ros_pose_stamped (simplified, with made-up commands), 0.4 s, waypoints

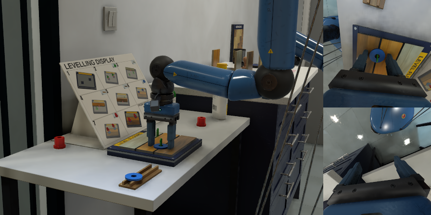R 279 -233 1025, 0 0 -100, 0 100 0, 94. L 371 280 926, 0 0 -100, 95 31 0, 53. Base. Camera -417 1165 1290, 65 -73 -21, -74 -67 2
right_pose: {position: {x: 0.2791, y: -0.2332, z: 1.0247}, orientation: {x: 0.000, y: -1.000, z: 0.000, w: 0.000}}
right_gripper: {position: 0.0940}
left_pose: {position: {x: 0.3707, y: 0.2795, z: 0.9260}, orientation: {x: 0.586, y: 0.810, z: 0.000, w: 0.001}}
left_gripper: {position: 0.0527}
base: {forward: 0.0000, left: 0.0000, turn_left: 0.000}

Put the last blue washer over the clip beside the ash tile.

right_pose: {position: {x: 0.2791, y: -0.2331, z: 1.0248}, orientation: {x: 0.000, y: -1.000, z: 0.000, w: 0.000}}
left_pose: {position: {x: 0.3485, y: 0.3299, z: 0.9471}, orientation: {x: 0.532, y: 0.847, z: 0.000, w: 0.002}}
base: {forward: 0.0001, left: 0.0001, turn_left: 0.000}
